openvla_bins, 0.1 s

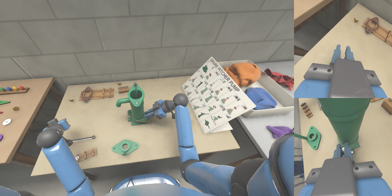R 2 101 719, -74 39 54, 6 -77 63, 12. L -482 140 669, -45 -8 89, 81 -45 37, 18. Base. Camera 716, 0 -63 -78

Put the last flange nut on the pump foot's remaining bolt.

127 129 130 128 128 128 24 128 128 128 128 128 128 49 128 128 128
